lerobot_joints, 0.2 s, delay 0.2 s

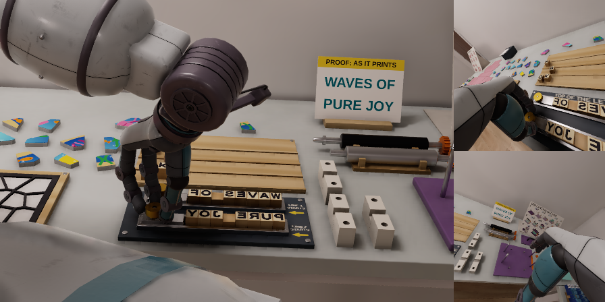R joints 129 63 -63 101 -105 89 -146, 774 -386 313, 0 0 -100, 100 0 0, 119, tips 21 -14 152, 30 130 154, 6 130 155. L joints 142 27 -111 113 80 -105 151, 684 80 43, 0 0 -100, -38 -92 0, 21, tips 21 -35 153, 35 -74 156, 9 -79 155. Torso joints 281. Camera 26 -273 502, 84 32 -45, 37 -93 5
{"right_j1.pos": 128.9, "right_j2.pos": 63.4, "right_j3.pos": -62.5, "right_j4.pos": 100.9, "right_j5.pos": -105.1, "right_j6.pos": 89.1, "right_j7.pos": -146.0, "right_grip.pos": 100, "right_thumb_x.pos": 21.3, "right_thumb_y.pos": -13.6, "right_thumb_z.pos": 151.9, "right_index_x.pos": 30.0, "right_index_y.pos": 129.6, "right_index_z.pos": 153.6, "right_middle_x.pos": 5.7, "right_middle_y.pos": 130.3, "right_middle_z.pos": 154.5, "left_j1.pos": 141.6, "left_j2.pos": 26.5, "left_j3.pos": -110.6, "left_j4.pos": 112.9, "left_j5.pos": 79.6, "left_j6.pos": -104.9, "left_j7.pos": 150.7, "left_grip.pos": 18, "left_thumb_x.pos": 21.3, "left_thumb_y.pos": -35.0, "left_thumb_z.pos": 153.4, "left_index_x.pos": 34.5, "left_index_y.pos": -73.8, "left_index_z.pos": 155.6, "left_middle_x.pos": 8.9, "left_middle_y.pos": -78.6, "left_middle_z.pos": 154.7, "t1.pos": 281.2}

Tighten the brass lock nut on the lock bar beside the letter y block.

{"right_j1.pos": 128.9, "right_j2.pos": 63.3, "right_j3.pos": -62.5, "right_j4.pos": 100.8, "right_j5.pos": -105.1, "right_j6.pos": 89.1, "right_j7.pos": -146.0, "right_grip.pos": 100, "right_thumb_x.pos": 21.2, "right_thumb_y.pos": -13.5, "right_thumb_z.pos": 151.9, "right_index_x.pos": 30.0, "right_index_y.pos": 129.5, "right_index_z.pos": 153.6, "right_middle_x.pos": 5.7, "right_middle_y.pos": 130.2, "right_middle_z.pos": 154.5, "left_j1.pos": 144.6, "left_j2.pos": 34.7, "left_j3.pos": -113.9, "left_j4.pos": 123.3, "left_j5.pos": 61.9, "left_j6.pos": -87.7, "left_j7.pos": 119.2, "left_grip.pos": 1, "left_thumb_x.pos": 22.7, "left_thumb_y.pos": -54.1, "left_thumb_z.pos": 148.2, "left_index_x.pos": 32.0, "left_index_y.pos": -64.8, "left_index_z.pos": 152.1, "left_middle_x.pos": 8.9, "left_middle_y.pos": -68.9, "left_middle_z.pos": 151.3, "t1.pos": 281.1}
